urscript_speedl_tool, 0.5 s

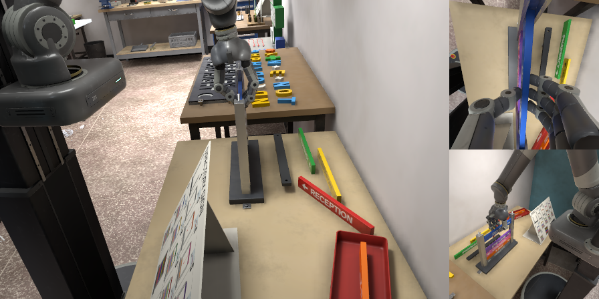R 11 366 979, 12 99 0, 99 -12 -4, 6, tips 0 -15 175, 30 14 178, 0 14 177, -30 14 177. Base. Camera 623, -5 48 88, 100 9 0

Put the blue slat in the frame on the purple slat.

speedl(in_tool([-0.001, -0.016, 0.123, 0.00, 0.00, 0.00]), a=5)
rq_move(255)
set_thumb([0.000, -0.024, 0.014])
set_index([0.000, 0.013, 0.008])
set_middle([0.000, 0.015, 0.006])
set_ring([0.000, 0.014, 0.008])
set_base([0.000, 0.000, 0.000])
